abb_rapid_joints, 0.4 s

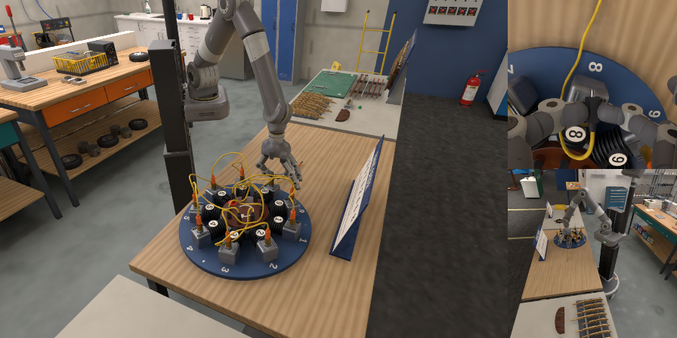R joints 58 35 -1 116 -7 33 -40, 306 -412 946, 0 0 -100, 88 -48 0, 8, tips 0 -17 157, 30 95 176, 0 15 161, -30 99 175. Torso joints 867. Base. Camera 64 -1372 1644, 13 82 -56, 99 -16 0
MoveAbsJ [58.3,35.1,-1.0,116.0,-7.2,33.3,-40.3], vmax, fine, tool0;
g_MoveTo 8.4;
Set_thumb [0.0,-17.0,156.8];
Set_index [30.3,95.0,176.3];
Set_middle [0.0,14.8,160.9];
Set_ring [-30.3,98.7,175.0];
Set_torso [867.4];
Set_base [0.0,0.0,0.0];

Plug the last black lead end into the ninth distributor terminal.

MoveAbsJ [58.3,36.9,-1.1,115.8,-6.8,31.4,-39.7], vmax, fine, tool0;
g_MoveTo 0.0;
Set_thumb [0.0,-11.3,154.8];
Set_index [30.3,95.2,175.7];
Set_middle [0.0,1.2,154.2];
Set_ring [-30.3,98.4,175.2];
